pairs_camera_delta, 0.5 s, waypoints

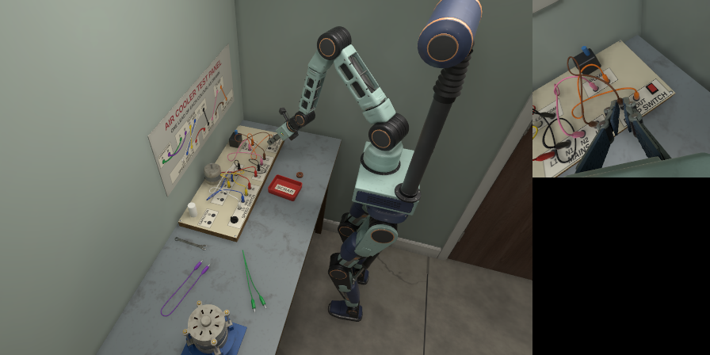R 29 -177 1778, -47 27 84, 63 -57 53, 11. Base. Camera 1245, -2 -69 -72

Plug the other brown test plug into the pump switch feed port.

position x=+1 y=+4 z=+5 rotation rx=+1.0 ry=+0.0 rz=+0.0 grip=-11 | base forward=+0 left=+0 turn_left=+0.0
